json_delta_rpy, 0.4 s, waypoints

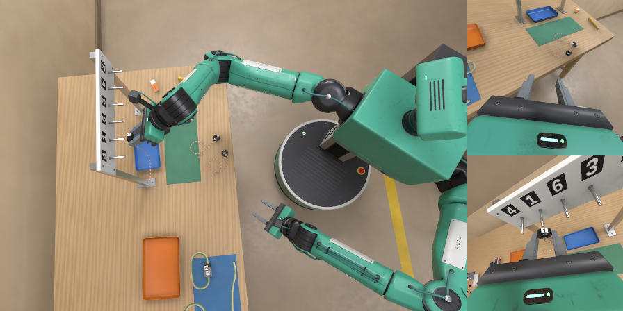R 564 -653 430, 63 -47 -62, -74 -60 -31, 29. L 505 -216 165, 1 -79 -61, -100 -1 -1, 46. Camera 568 -289 1261, -15 -11 -98, -58 82 0

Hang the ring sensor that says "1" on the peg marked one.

{"right": {"position": {"x": 3.4, "y": 0.1, "z": -1.5}, "rotation": {"roll": 0.0, "pitch": 0.0, "yaw": 0.1}, "grip": 0.17}, "left": {"position": {"x": 1.0, "y": 0.1, "z": -0.5}, "rotation": {"roll": 0.0, "pitch": 0.1, "yaw": 0.0}}}
